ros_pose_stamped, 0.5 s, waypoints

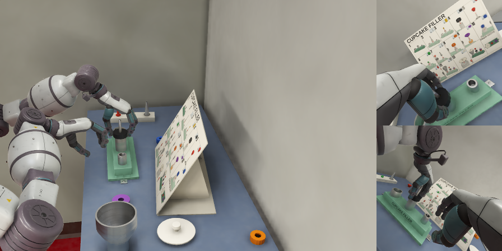R 582 138 157, 45 7 -89, 88 15 45, 42, tips 21 27 153, 34 89 155, 9 90 155. L 702 290 128, 0 0 -100, -99 17 1, 49, tips 25 -23 153, 33 -94 155, 8 -91 154. Base. Camera 490 -1195 914, 28 84 -45, 95 -31 3
right_pose: {position: {x: 0.5822, y: 0.1376, z: 0.1565}, orientation: {x: 0.626, y: 0.745, z: 0.177, w: 0.151}}
right_gripper: {position: 0.0421}
right_thumb: {thumb_x: 0.0213, thumb_y: 0.0269, thumb_z: 0.1535}
right_index: {index_x: 0.0340, index_y: 0.0894, index_z: 0.1548}
right_middle: {middle_x: 0.0094, middle_y: 0.0895, middle_z: 0.1548}
left_pose: {position: {x: 0.7020, y: 0.2902, z: 0.1277}, orientation: {x: 0.644, y: -0.765, z: -0.003, w: 0.000}}
left_gripper: {position: 0.0491}
left_thumb: {thumb_x: 0.0247, thumb_y: -0.0228, thumb_z: 0.1532}
left_index: {index_x: 0.0331, index_y: -0.0935, index_z: 0.1546}
left_middle: {middle_x: 0.0078, middle_y: -0.0910, middle_z: 0.1541}
base: {forward: 0.0000, left: 0.0000, turn_left: 0.000}

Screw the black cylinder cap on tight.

right_pose: {position: {x: 0.5820, y: 0.1366, z: 0.1564}, orientation: {x: 0.626, y: 0.745, z: 0.177, w: 0.151}}
right_thumb: {thumb_x: 0.0212, thumb_y: 0.0270, thumb_z: 0.1534}
left_pose: {position: {x: 0.7013, y: 0.2895, z: 0.1288}, orientation: {x: 0.495, y: -0.869, z: 0.001, w: 0.001}}
left_gripper: {position: 0.0314}
left_thumb: {thumb_x: 0.0187, thumb_y: -0.0585, thumb_z: 0.1430}
left_index: {index_x: 0.0316, index_y: -0.0723, index_z: 0.1496}
left_middle: {middle_x: 0.0083, middle_y: -0.0757, middle_z: 0.1490}
base: {forward: 0.0000, left: -0.0001, turn_left: 0.000}
